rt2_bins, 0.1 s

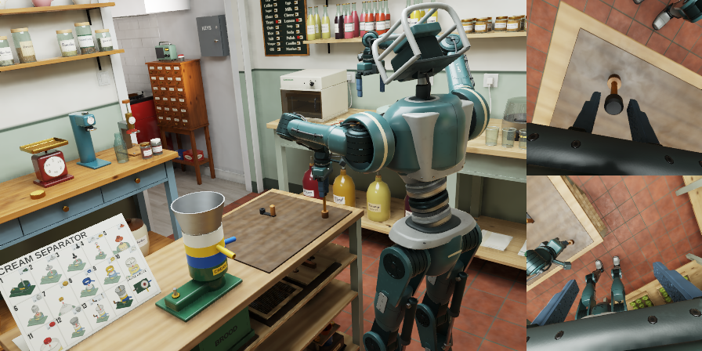R 476 -203 510, 0 0 -100, 0 -100 0, 110. L 494 49 126, 0 -1 -100, -53 85 -1, 40. Base. Camera -927 1072 870, 83 -43 -35, -49 -86 -10

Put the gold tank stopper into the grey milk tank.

0 128 128 128 128 128 128 0 128 128 128 128 128 128 217 128 128 128
